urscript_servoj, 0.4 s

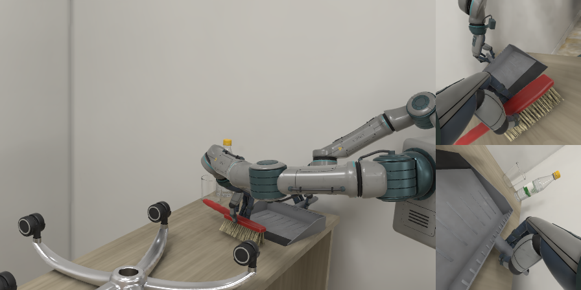R joints 112 5 39 77 65 47 -129, 661 -34 47, 7 -30 -95, 96 28 -1, 17, tips 15 29 122, 20 61 122, 4 61 123, -12 61 119, -28 58 108. L joints 77 50 97 65 -36 -86 -50, 602 250 60, -1 1 -100, -13 99 1, 31, tips 15 -19 122, 21 -65 123, 4 -65 123, -12 -65 119, -28 -62 108. Torso joints 732. Camera -842 1262 706, 82 -52 -23, -52 -85 5
servoj([1.9566, 0.0834, 0.6824, 1.3509, 1.1363, 0.8208, -2.2460]) # right
rq_move(209) # right
set_thumb([0.015, 0.029, 0.122]) # right
set_index([0.020, 0.061, 0.122]) # right
set_middle([0.004, 0.061, 0.123]) # right
set_ring([-0.012, 0.061, 0.119]) # right
set_little([-0.028, 0.058, 0.108]) # right
servoj([1.3456, 0.8687, 1.6956, 1.1279, -0.6316, -1.5037, -0.8752]) # left
rq_move(171) # left
set_thumb([0.015, -0.019, 0.122]) # left
set_index([0.021, -0.065, 0.123]) # left
set_middle([0.004, -0.065, 0.123]) # left
set_ring([-0.012, -0.065, 0.119]) # left
set_little([-0.028, -0.062, 0.108]) # left
set_torso([0.732])

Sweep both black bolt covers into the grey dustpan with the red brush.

servoj([1.9550, 0.0824, 0.6815, 1.3492, 1.1349, 0.8207, -2.2442]) # right
rq_move(250) # right
set_thumb([0.017, 0.046, 0.116]) # right
set_index([0.021, 0.053, 0.120]) # right
set_middle([0.004, 0.054, 0.120]) # right
set_ring([-0.012, 0.060, 0.119]) # right
servoj([1.3689, 0.8026, 1.6609, 1.1473, -0.6667, -1.4211, -0.8202]) # left
rq_move(211) # left
set_thumb([0.016, -0.040, 0.117]) # left
set_index([0.021, -0.053, 0.120]) # left
set_middle([0.004, -0.057, 0.120]) # left
set_ring([-0.012, -0.062, 0.118]) # left
